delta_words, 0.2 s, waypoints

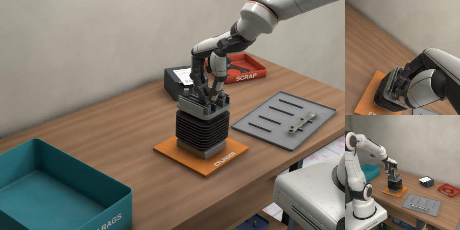R 113 690 1346, 0 100 0, -67 0 74, 6, tips 21 54 177, 33 80 178, 9 81 178, -14 57 94, -30 55 84. Base. Camera 904, 1 49 87, 100 -2 0

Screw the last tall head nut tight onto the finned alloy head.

R down 5 away 1 tipaway 0 close 6t500503500i500495500m500499500r500500500l500500500 B500500500
